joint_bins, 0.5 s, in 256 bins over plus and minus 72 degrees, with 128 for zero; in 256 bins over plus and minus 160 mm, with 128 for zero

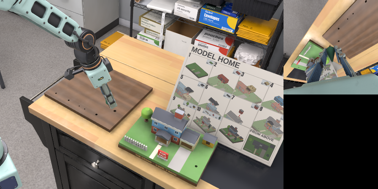R joints 19 9 23 129 -16 26 26, 464 5 134, 31 -4 -95, 16 99 1, 30. Torso joints 420. Base. Camera 53 -676 865, 47 58 -66, 81 -59 6

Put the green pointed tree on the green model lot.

159 143 131 107 139 134 85 39 128 128 128 128
